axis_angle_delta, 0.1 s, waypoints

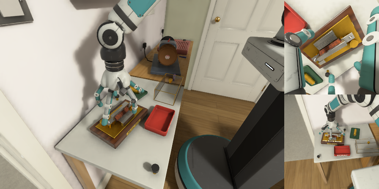R 635 241 108, 0 0 -100, 95 -30 0, 126, tips 0 -72 147, 110 -36 132, 41 57 147, -41 57 147, -111 -36 131. Camera 447 606 443, 20 -78 -59, -96 -27 2

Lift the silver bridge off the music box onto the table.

position: 0.0 0.0 0.0; rotation: -0.12 0.07 0.99 0.4; gripper: 10.9; thumb: 0.0 0.6 0.0; index: 0.3 -0.1 -0.2; middle: -0.7 -0.9 0.0; ring: 0.7 -0.9 0.0; little: -0.3 -0.1 -0.3
